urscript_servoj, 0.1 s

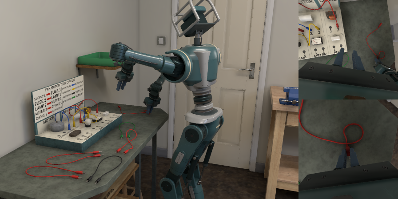R joints 78 18 -117 108 47 -78 124, 401 -66 22, 37 -14 -92, -34 -94 0, 12. L joints 115 50 -118 124 73 -64 71, 458 181 231, 43 -5 -90, -13 -99 0, 26. Torso joints 462. Base. Camera -756 1700 701, 53 -81 -27, -83 -55 1
servoj([1.3549, 0.3112, -2.0398, 1.8819, 0.8148, -1.3606, 2.1697]) # right
rq_move(227) # right
servoj([2.0068, 0.8719, -2.0660, 2.1681, 1.2792, -1.1127, 1.2347]) # left
rq_move(195) # left
set_torso([0.462])
set_base([0.000, 0.000, 0.0000])

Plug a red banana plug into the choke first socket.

servoj([1.3356, 0.3615, -1.9714, 1.8234, 1.0015, -1.2832, 2.0464]) # right
rq_move(231) # right
servoj([2.0064, 0.8704, -2.0658, 2.1674, 1.2793, -1.1128, 1.2355]) # left
set_base([0.000, 0.000, 0.0001])
